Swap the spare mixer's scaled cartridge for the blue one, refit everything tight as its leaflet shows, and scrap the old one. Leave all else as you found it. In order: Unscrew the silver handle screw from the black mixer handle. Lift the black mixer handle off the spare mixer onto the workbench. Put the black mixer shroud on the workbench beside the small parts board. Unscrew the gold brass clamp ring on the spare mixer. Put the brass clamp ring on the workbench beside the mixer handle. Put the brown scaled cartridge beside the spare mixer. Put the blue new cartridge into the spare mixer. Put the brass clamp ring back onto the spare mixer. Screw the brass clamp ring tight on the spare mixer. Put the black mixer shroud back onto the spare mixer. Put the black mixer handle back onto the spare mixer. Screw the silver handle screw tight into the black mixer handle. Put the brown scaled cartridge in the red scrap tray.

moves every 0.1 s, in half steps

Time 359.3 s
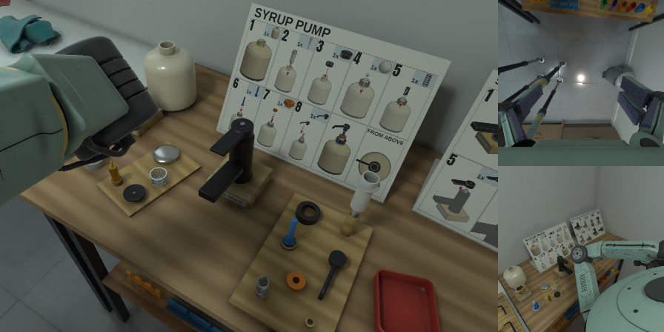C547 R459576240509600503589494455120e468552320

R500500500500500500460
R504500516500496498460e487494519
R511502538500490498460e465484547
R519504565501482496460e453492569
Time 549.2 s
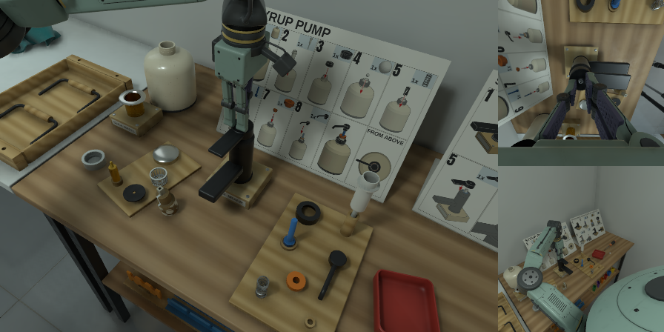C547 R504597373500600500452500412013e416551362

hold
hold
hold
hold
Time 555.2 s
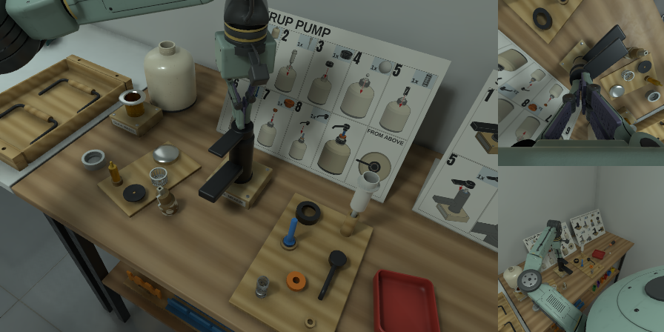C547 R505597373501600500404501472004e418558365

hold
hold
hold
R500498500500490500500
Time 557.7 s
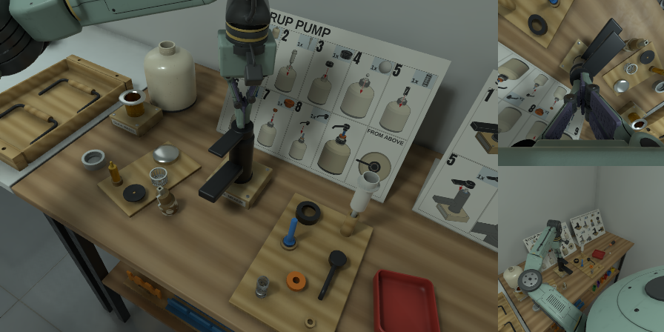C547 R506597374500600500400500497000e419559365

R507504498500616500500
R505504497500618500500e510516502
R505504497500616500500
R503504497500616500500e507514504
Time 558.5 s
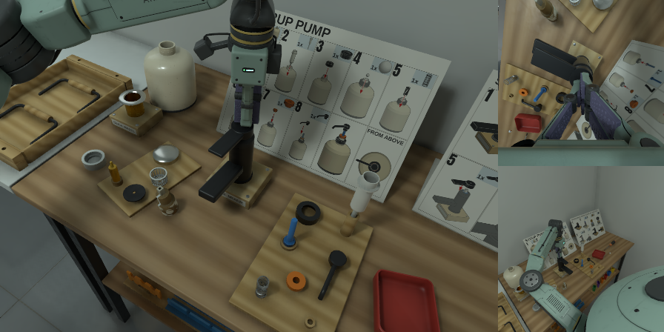C547 R507597372500600500518500598000e421562365

R497504495500614500500e499512504
R497504495500614500500e492490500
R497504497500614500500e490490499
R494504499500616500500
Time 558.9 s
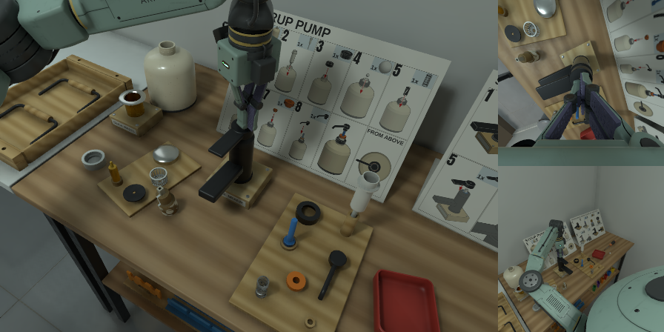C547 R507597371500600500587500550000e420562365

R494504500500616500500e494514507
R492504500500618500500e489492501
R493504502500614500500e490490499
R493504504500616502500
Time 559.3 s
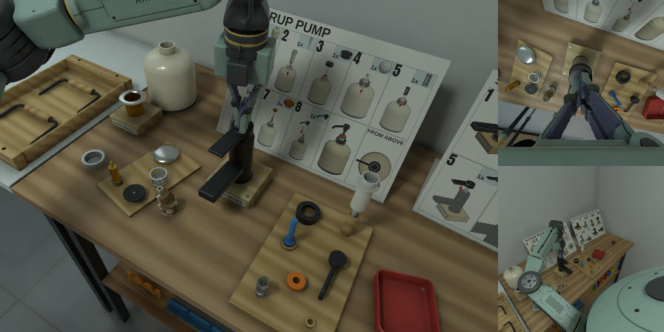C547 R505597370500600500594500465000e419562366

R495504505500616502500e499516506
R497504505500604500500
R497504503500564500500
hold
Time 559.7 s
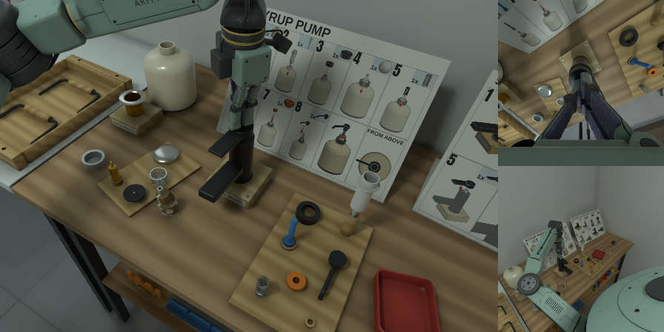C547 R504597371500600500547500412000e419565367

R500504502
hold
R500500500500500500500
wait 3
R500500500500500500517
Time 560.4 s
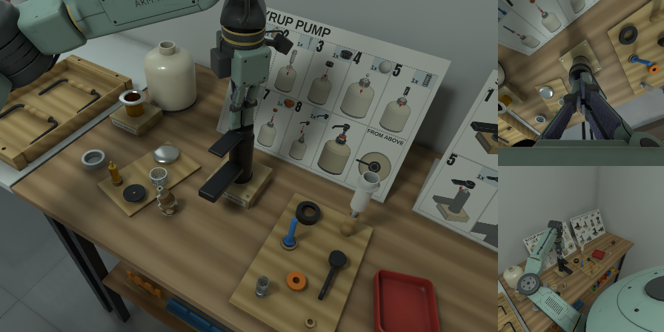C547 R504597371500600500546500411000e419565367

hold
hold
hold
R500502502500494500500
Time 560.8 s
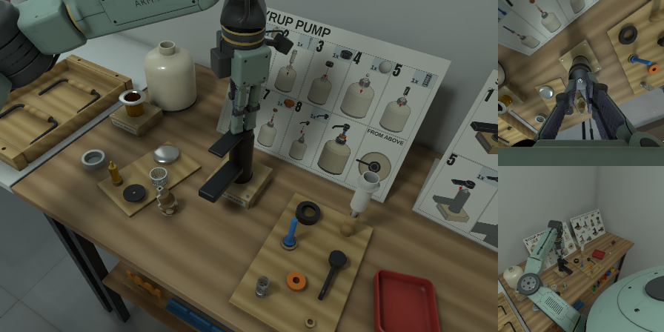C547 R504597371500600500546500411017e419565367

R502498499500454500500e494468492
R503500497500410500500e492458490
R504500499500386500500
R504502499500386500500e500482494
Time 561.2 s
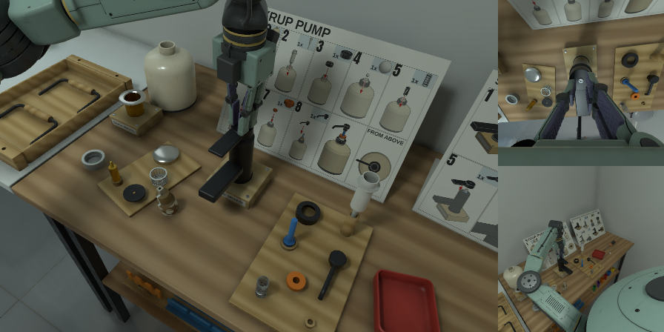C547 R505598371500600500587500451017e418560365

R506502500500386500500
R507498498500384500500
R506500500500382500500
R505502503500382500500e501484494
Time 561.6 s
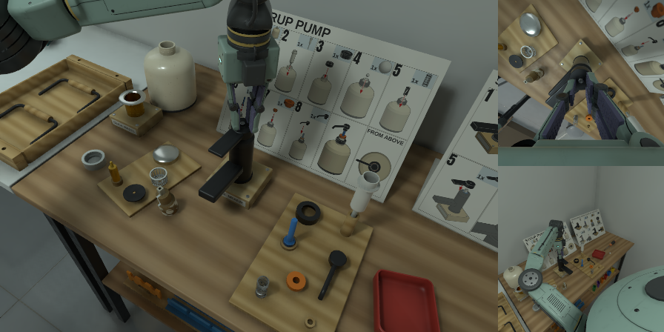C547 R506598371500600500593500536017e419557364

R505500503500384500500
R505498503500384498500e500478492
R503500505500386498500
R500500506500384500500
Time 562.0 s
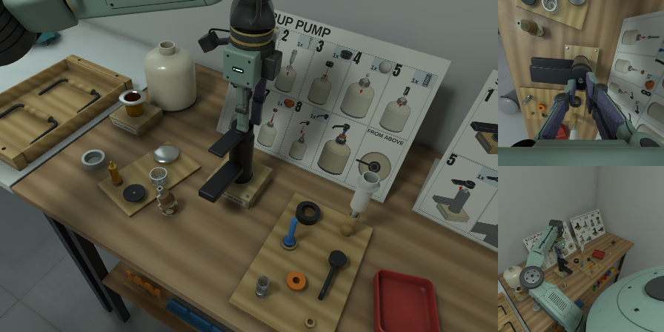C547 R507598372500600500532500595017e419553362

R500502506500384500500
R500502506500384500500e501504502
R498500508500386500500
R497500505500382500500
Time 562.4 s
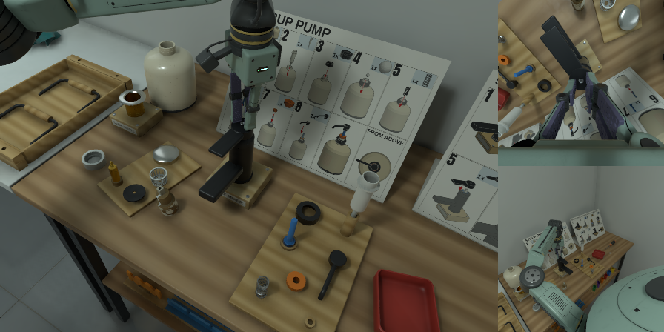C547 R507598373500600500447500585017e419553362

R495500505500382500500e493500502
R493500502500386500500
R493500502500384500500e493502502
R494500500500384500500
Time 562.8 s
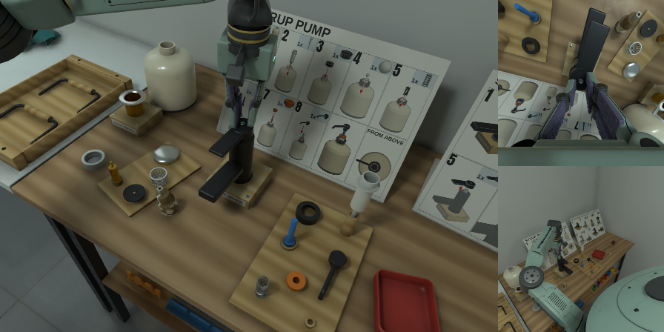C547 R506598374500600500401500513017e418552362

R494500499500384500500
R494500499500384500500e493504504
R495500497500386500500
R495502497500388500500
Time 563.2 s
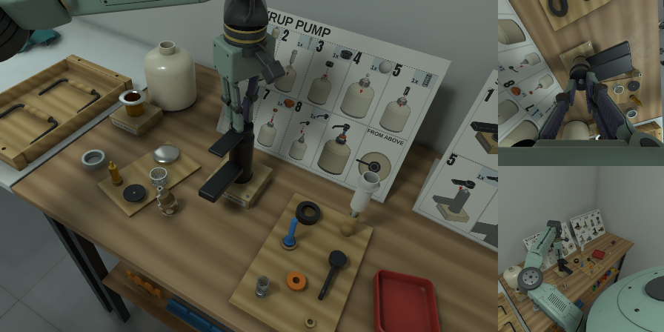C547 R505598373500600500426500432017e417552363

R497500497500426500500
R500500500500472500500
hold
hold
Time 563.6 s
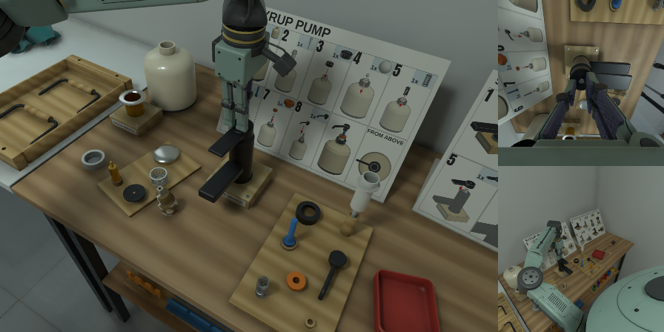C547 R504598373500600500453500412017e416551362

hold
R500504498
R500506498
R500506498
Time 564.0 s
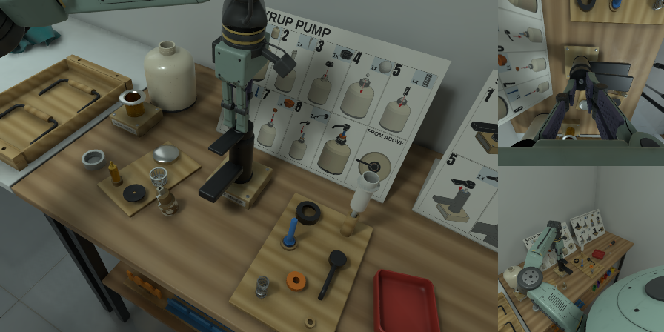C547 R504598373500600500453500412017e416551362

R500498500
hold
hold
hold
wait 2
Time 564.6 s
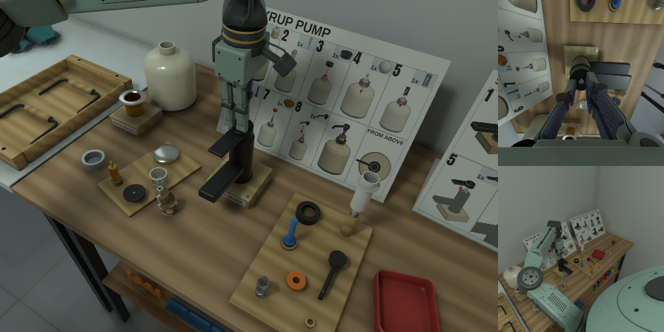C547 R504598373500600500453500412017e416551362

R500498500500500498483
R500500500500508498500
R501500502500550500500
R503500505500592500500e508522508
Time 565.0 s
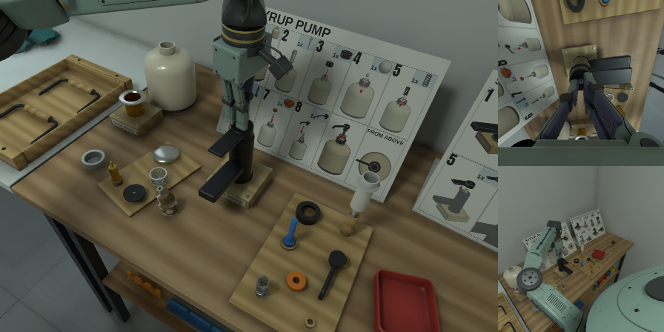C547 R505598373500600500431500427008e416553363

R505500503500612500500
R505500503500614500500e511518505
R506500501500614500500
R506500500500618500500e509518504
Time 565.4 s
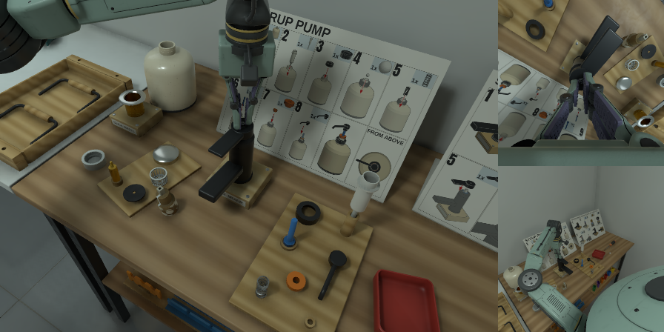C547 R506598374500600500400500505007e418557364

R506500500500618500500
R507500498500618500500e510516502
R505500495500616500500
R500504498500614500500e505516505
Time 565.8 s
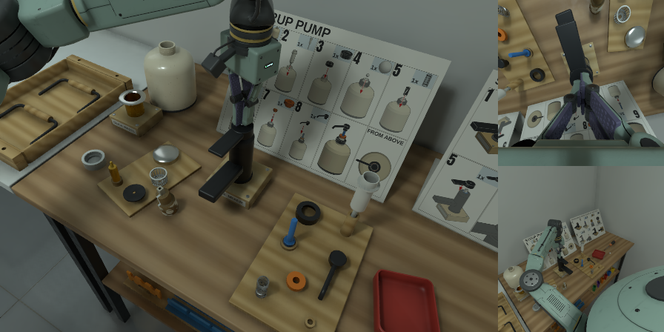C547 R507597373500600500441500581000e421561365

R503504497500616500500
R501502494500612500500e508510502
R501502494500572500500
R500502498500524500500
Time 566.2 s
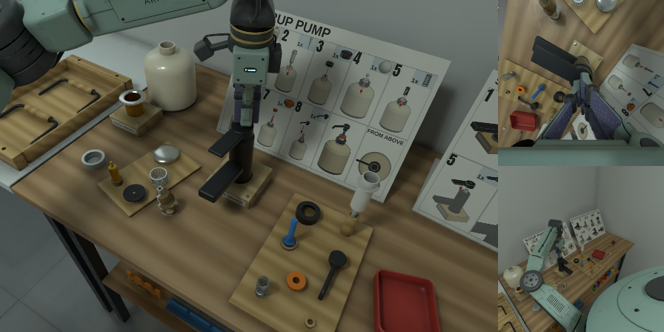C547 R507597372500600500501500600000e422563366

hold
hold
R500500500500500500510
hold
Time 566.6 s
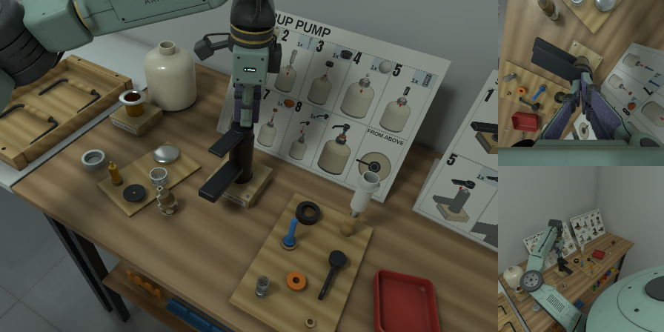C547 R507597372500600500502500600005e422563365

hold
hold
R500498500500486500500
R501496502500450500500
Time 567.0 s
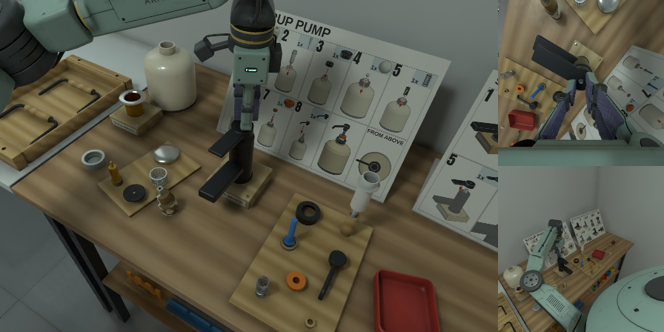C547 R507597372499600500493500600016e422563365

R501498504500416498500e496488499
R499500506500402498500
R495500505500400500500e492486498
R495500503500400502500
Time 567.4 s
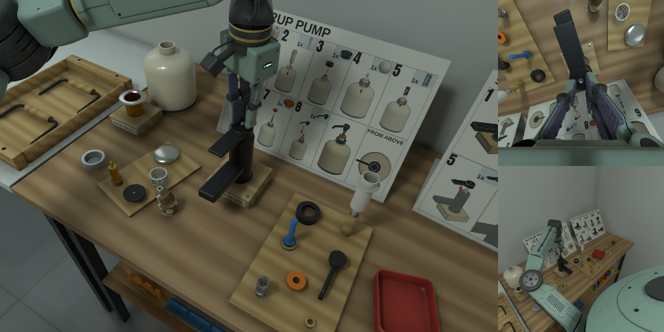C547 R507597373500600500428500569016e420561365

R497500503500400500500e493484496
R495500503500400500500
R493500502500398500500
R494500500500400500500e490484498
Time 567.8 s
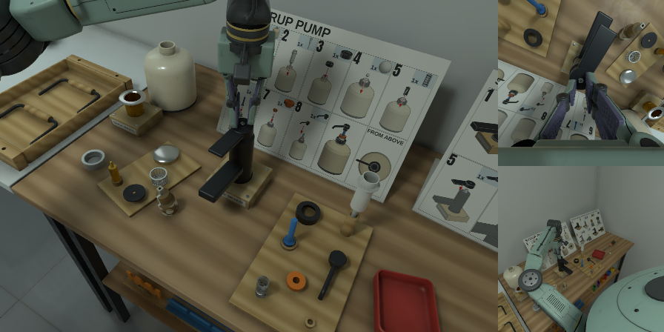C547 R506597374500600500400500499016e419558365

R494500499500402500500
R495500497500402500500e491478494
R497502497500398500500
R497502497500402500500
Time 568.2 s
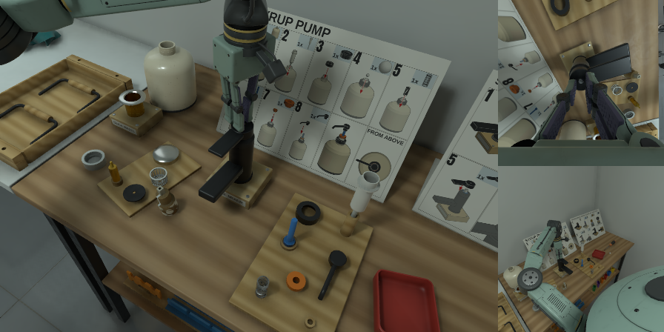C547 R505598373500600500428500431016e417554363

R497504497500414500500e491484496
R498502500500450500500
R498500500
hold
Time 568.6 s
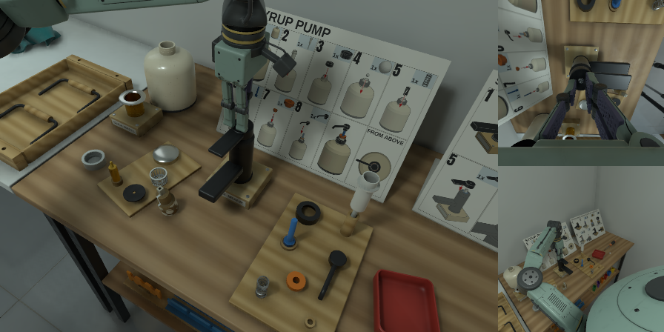C547 R504598373500600500453500412016e416552363

hold
R500504500500500500484
R502506500500508500500
R502504500500548500500
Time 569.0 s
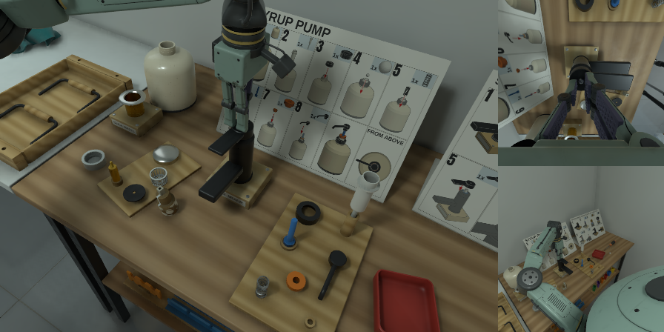C547 R504598373500600500447500415009e416552363

R503504503500590500500e504518507
R505502503500610500500
R506502501500614500500e511522507
R506502501500614500500
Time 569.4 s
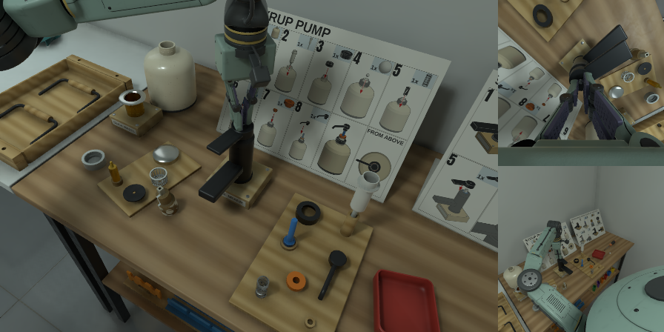C547 R505598374500600500402500480007e417556364

R506502500500614500500e511518505
R507502498500614500500
R507502498500612500500e512516503
R505502495500614502500
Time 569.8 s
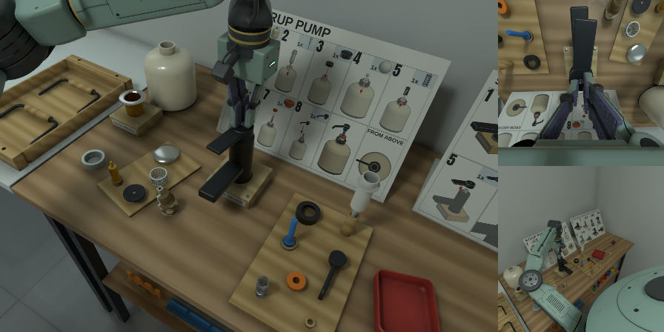C547 R507598373500600500421500561007e420560365

R505502495500612500500e507514504
R503502495500612500500
R501502494500612500500e505514503
R501502494500612500500
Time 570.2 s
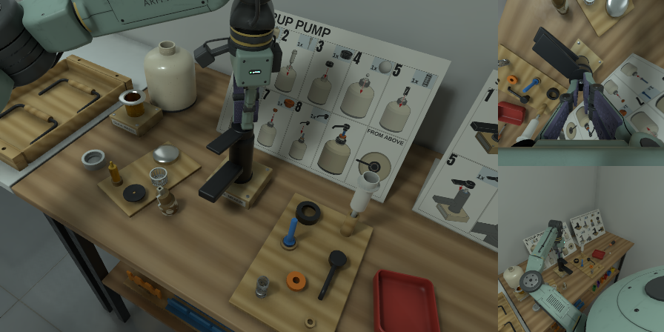C547 R507598372500600500494500600007e421563366

R500502494500612500500e496492499
R498502493500612500500e494484499
R497502495500614500500
R495502495500614502500e499512504
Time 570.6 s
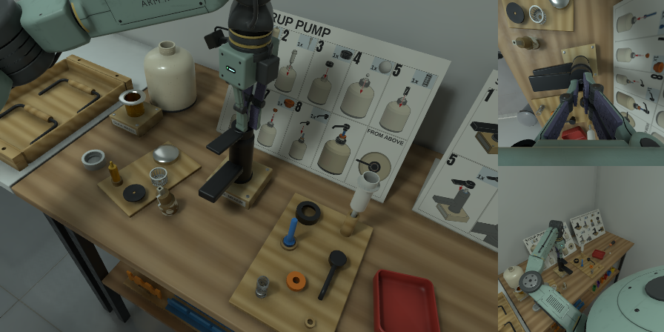C547 R507598371500600500572500570007e421563366

R495502497500610502500e494496500
R494502499500610500500e490488499
R494502499500610500500
R496502501500592500500e499508504
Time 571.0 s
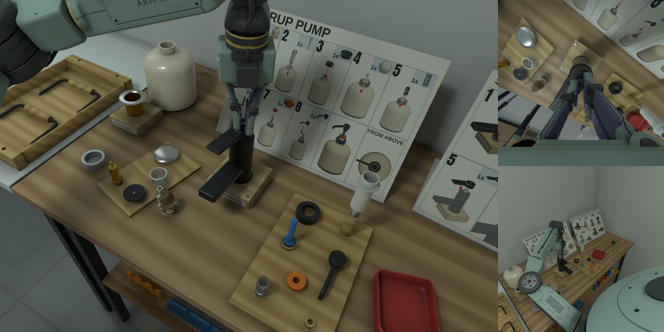C547 R506598371500600500600500496007e419563366

R496502501500578500500
R498502501500570500500e500504502
R498502501500570500500e494486499
R498502501500568500500e497484497
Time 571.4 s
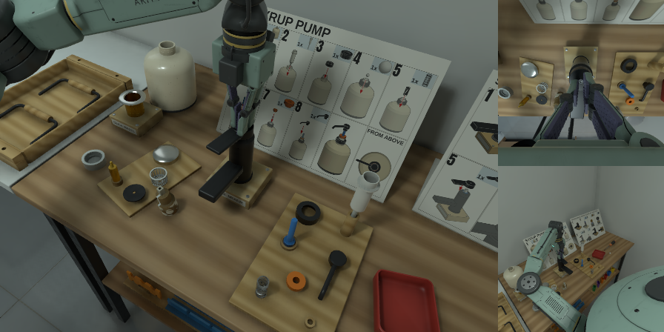C547 R505598371500600500583500445007e418563366

R497502503500568500500
R497502503500568500500
R499502504500566500500e501508502
R500502502500540500500
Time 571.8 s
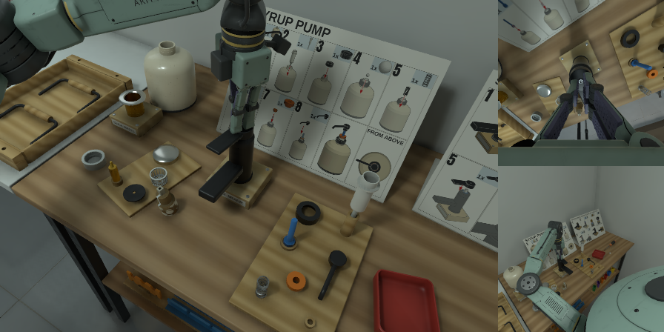C547 R504598371500600500548500413007e418564367

hold
hold
R500500500
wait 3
R500500500500500500515
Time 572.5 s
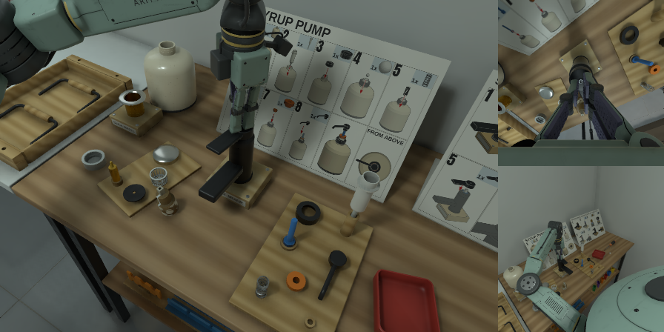C547 R504598371500600500546500411007e418564367

R500500500500500500508
hold
hold
R500502502500496500500
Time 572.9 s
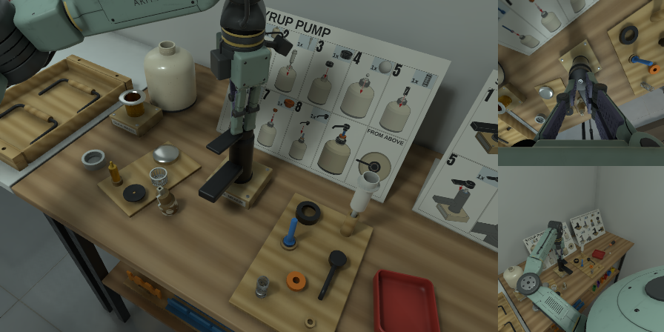C547 R504598371500600500547500412015e418564367

R502500500500460500500
R505500497500416500500e501488496
R505500495500394500500
R505502495500384500500e500480494
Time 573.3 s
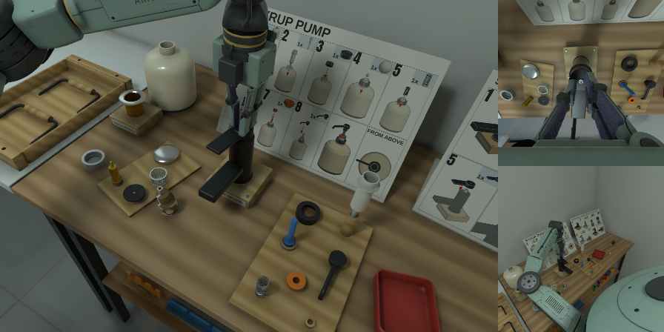C547 R505598371500600500590500457015e418562366

R507502498500386500500
R506502500500386500500e502482492
R508502502500386500500
R505502503500386500500e502480492
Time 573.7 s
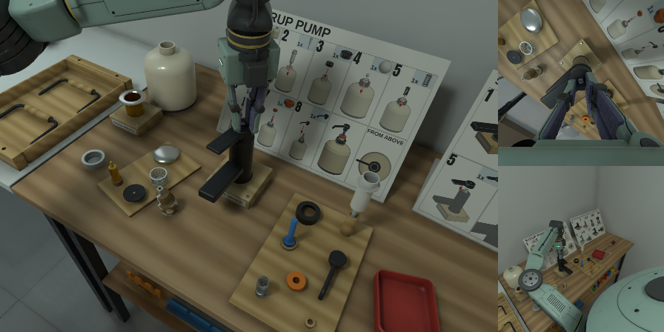C547 R507598371500600500591500541015e419558364

R505502503500386500500
R505502505500384500500e500480492
R503502505500386500500
R500502506500384500500e498480491
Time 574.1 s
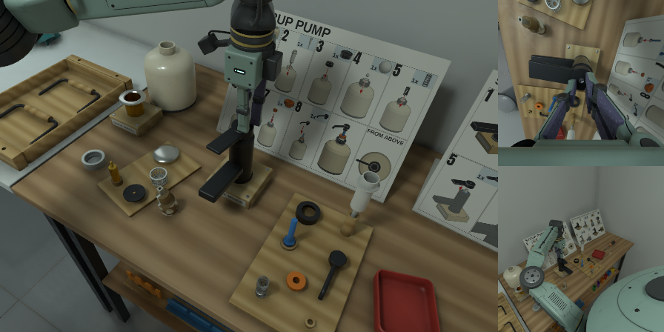C547 R508598371500600500527500596015e419554363

R500502508500384500500e500498498
R500502508500386500500e500502500
R500502506500386500500e498496500
R497504505500388500500e497504503
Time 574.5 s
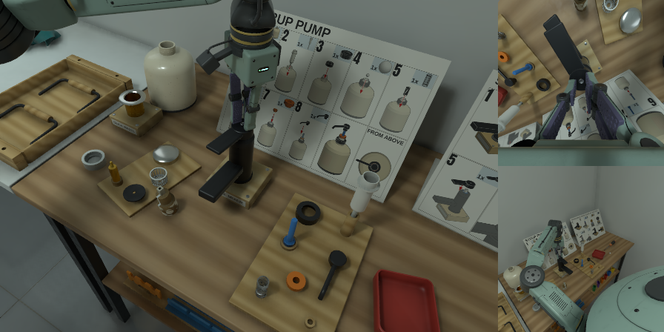C547 R507598373500600500444500583016e419552362

R497504503500422500500
R500504502500470500500
hold
R502504500500500500500
hold
R502504500500502500484
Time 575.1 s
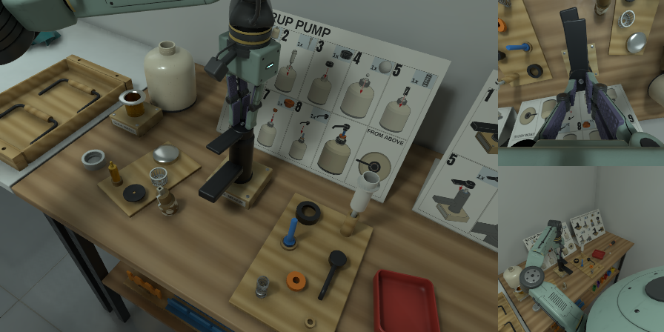C547 R507598373500600500426500567015e419553362

hold
R500502500
R500502500
hold
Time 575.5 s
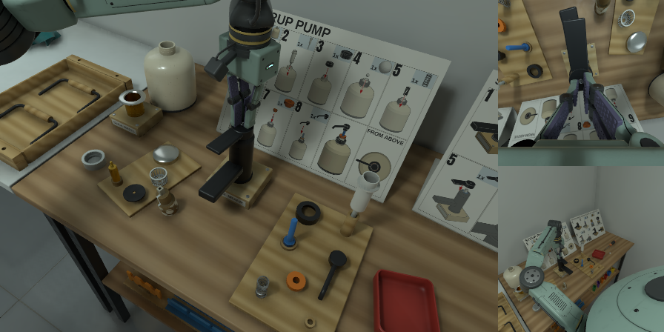C547 R507598373500600500426500567008e419553362

R500500500500500500500
R500500500500504500500
R502500499500540500500
R503500495500584500500
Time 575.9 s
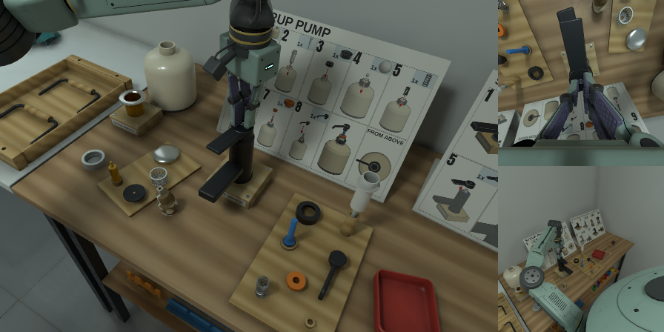C547 R507598373500600500435500576007e419554363

R503500495500608500500e504518507
R501500494500614500500
R500502494500614500500e500516506
R500502494498614500500
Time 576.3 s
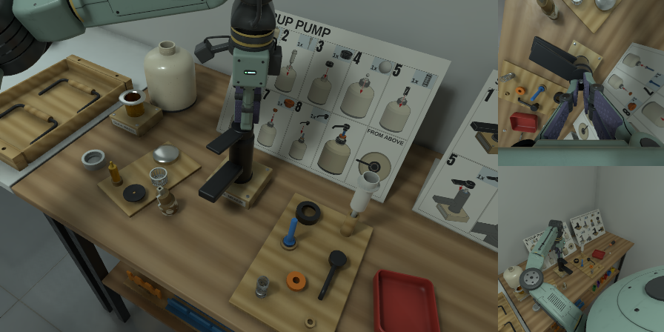C547 R508598372500600501513500599008e420558364

R498502493498614500500e500516506
R497502495500614500500
R495500495500614500500e499516506
R495500497500614500500
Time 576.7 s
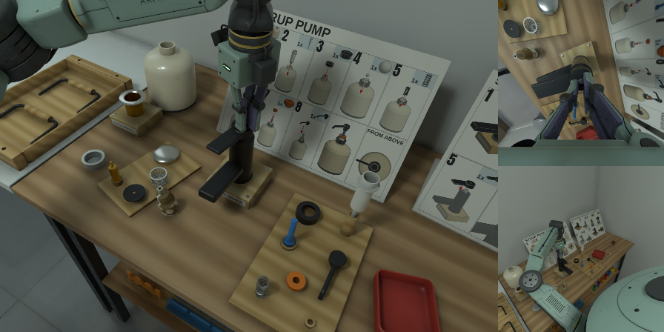C547 R507598371500600500584500554008e420562365

R496502499500598500500e499512504
R496500499500582500500
R498500501500574500500e500504502
R498502501500570500500e494488499
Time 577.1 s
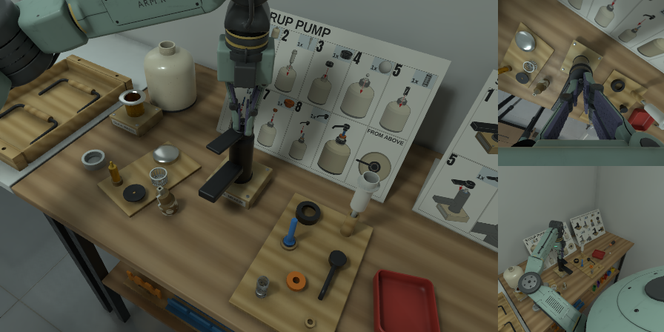C547 R506598370500600500600500491007e419564366

R498502501500568500500e492484498
R498502501500568500500
R498502501500570500500
R498502501500572500500e501508502
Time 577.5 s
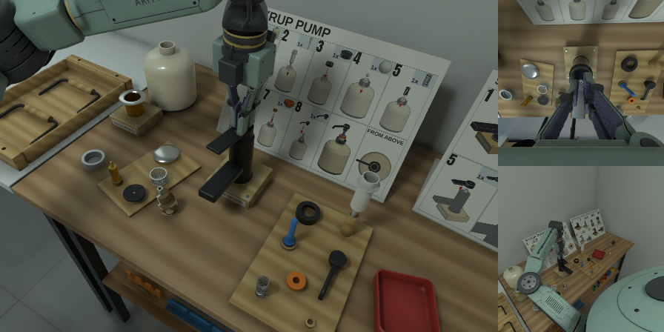C547 R505598371500600500582500443008e418563367

R500500502500570500500
R499500504500568500500
R500500502500546500500e500504502
R500500500500518500500
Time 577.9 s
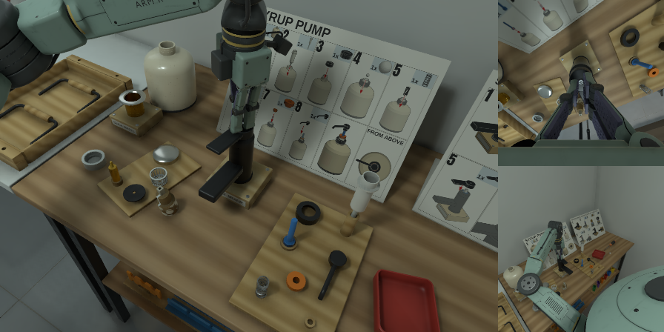C547 R505598371500600500548500412007e419565367

hold
hold
R500500500500500500514
R500500500500500500508
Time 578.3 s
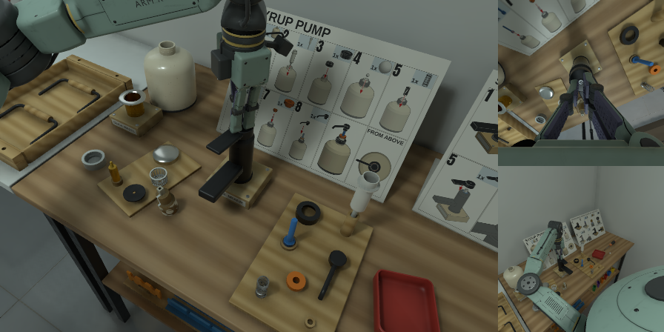C547 R505598371500600500546500411008e419565367

hold
hold
R500502498500482500500
R503502497500436500500e499492498
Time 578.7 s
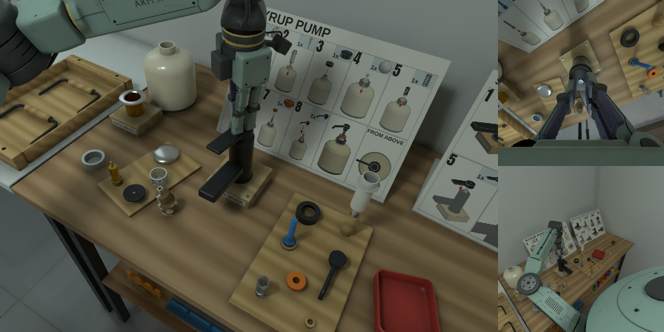C547 R505598371500600500556500417015e419564367

R505502495500400500500
R505502497500386500500e501482494
R504502499500404500500
R502502500500450500500
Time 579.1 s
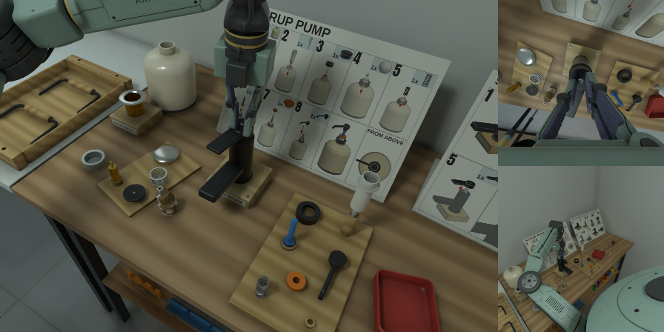C547 R506598370500600500597500476015e419561366

R502502500500484500500
R500502500500498500500
hold
R500502500500502500484
